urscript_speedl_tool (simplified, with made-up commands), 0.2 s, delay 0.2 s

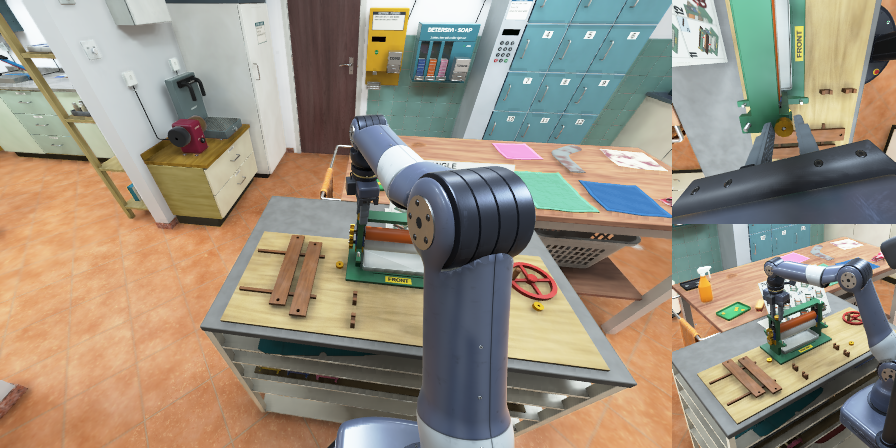R 70 435 533, 0 100 0, 11 0 -99, 30. Base. Camera 662, 0 66 75, 100 0 0

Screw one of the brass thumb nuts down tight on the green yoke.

speedl(in_tool([-0.003, -0.002, 0.002, 0.02, -0.03, -2.10]), a=5)
rq_move(185)
set_base([0.000, 0.000, 0.00])
